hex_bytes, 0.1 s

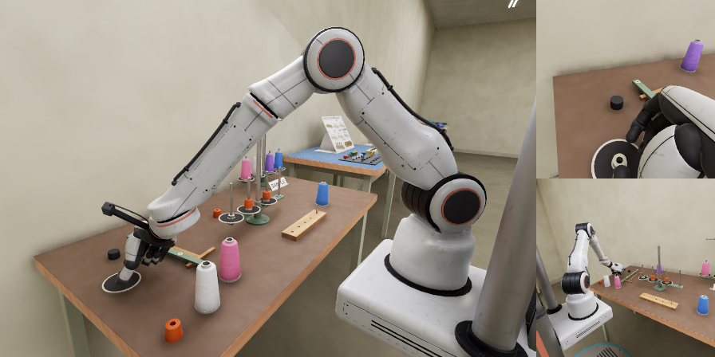R -360 430 607, -48 87 -13, -25 0 97, 22, tips 24 36 154, 24 96 157, 9 61 105, -14 58 93, -30 55 85. Base. Camera 458, 1 27 96, 100 -3 0

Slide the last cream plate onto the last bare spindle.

7E580C856800800800D71800800800800800800800800800800800800800800800800800800
